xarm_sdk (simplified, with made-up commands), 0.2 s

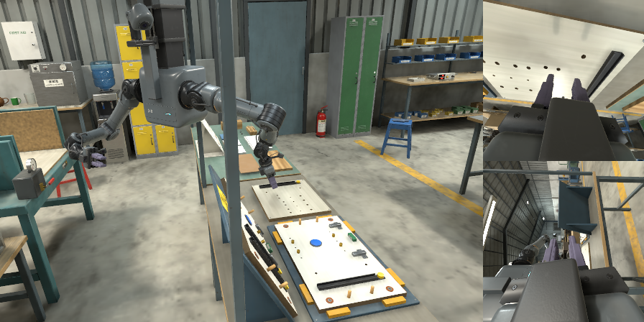R 380 -84 303, 0 100 -1, 20 0 -98, 24. L -232 443 76, -23 19 -95, -68 -73 1, 38. Base. Camera 1062 1237 821, -73 -57 -37, -60 80 -4
right.set_servo_cartesian([380.0, -84.4, 303.4, -90.3, -11.6, 0.2])
right.set_gripper_position(213)
left.set_servo_cartesian([-231.7, 443.2, 75.9, 179.1, 17.2, -43.4])
left.set_gripper_position(344)
base.move(0.0, 0.0, 0.0)

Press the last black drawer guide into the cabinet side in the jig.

right.set_servo_cartesian([379.7, -84.5, 303.4, -90.3, -11.6, 0.2])
left.set_servo_cartesian([-265.3, 402.7, 70.0, 179.2, 15.4, -42.8])
